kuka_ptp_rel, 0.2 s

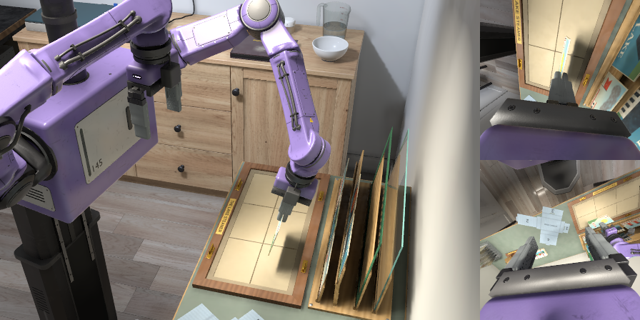R joints 147 30 85 110 104 119 -140, 291 -44 504, 0 0 -100, 0 100 0, 94. L joints 121 31 32 101 -32 -68 -21, 448 202 130, -25 -4 -97, 95 20 -25, 1. Torso joints 845. Base. Camera 837 -778 1068, -37 72 -59, 89 45 -1

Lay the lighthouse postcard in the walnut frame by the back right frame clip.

R: PTP_REL {A1 -0.01, A2 -0.07, A3 0.00, A4 -0.05, A5 0.00, A6 0.00, A7 0.01}
L: PTP_REL {A1 -4.06, A2 -4.22, A3 1.22, A4 -2.54, A5 1.04, A6 1.74, A7 0.57}
L: GRIP(0.1)
